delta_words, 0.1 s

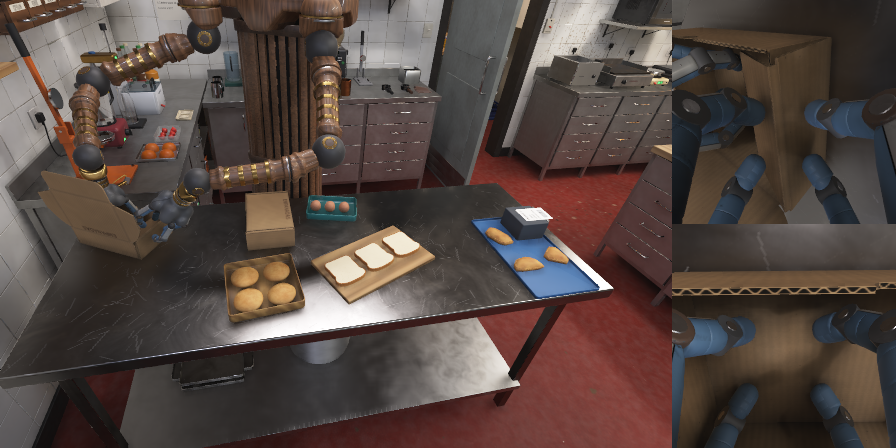R -762 822 1047, 0 100 -1, 46 -1 -89, 74, tips 0 -46 179, 46 -1 179, 1 48 179, -48 -1 179. L -587 765 996, -68 72 13, 69 56 47, 56, tips 0 37 179, 37 2 178, 0 -38 179, -38 0 179. Base. Camera 1723, 2 59 81, 100 -4 0

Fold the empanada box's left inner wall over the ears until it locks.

R left 1 down 20 away 3 tipaway 0 open 6t500494502i502501502m496499500r499502502 L down 3 tipaway 0 open 1i500505500m500500500r500500501 B500500500
